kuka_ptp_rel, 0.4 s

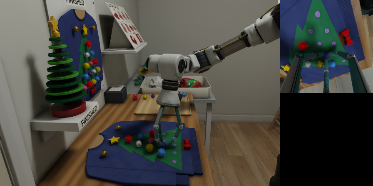R joints 58 23 -65 95 -121 87 122, 512 63 856, 13 22 -97, -50 86 13, 17, tips 0 -14 198, 13 7 198, -14 8 198. Torso joints 386. Base. Camera 466 717 1281, 17 -93 -32, -98 -16 -6

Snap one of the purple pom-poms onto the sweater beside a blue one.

PTP_REL {A1 0.96, A2 0.60, A3 0.73, A4 1.31, A5 1.12, A6 1.42, A7 0.49}
GRIP(18.8)
SET_thumb({thumb_x 0.0, thumb_y -16.3, thumb_z 5.5})
SET_index({index_x 21.5, index_y 11.4, index_z 9.3})
SET_middle({middle_x -21.0, middle_y 11.8, middle_z 7.6})
